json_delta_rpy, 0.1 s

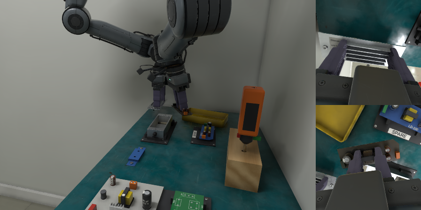R 295 31 88, 23 -7 -97, -27 -96 0, 25. L 303 203 57, 0 0 -100, -71 -70 0, 80. Base. Camera -185 -580 326, 50 81 -30, 86 -52 2

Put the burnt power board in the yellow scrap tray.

{"right": {"position": {"x": 11.8, "y": -0.5, "z": -1.6}, "rotation": {"roll": 0.2, "pitch": -0.2, "yaw": 3.9}, "grip": 0.00}, "left": {"grip": 0.74}}
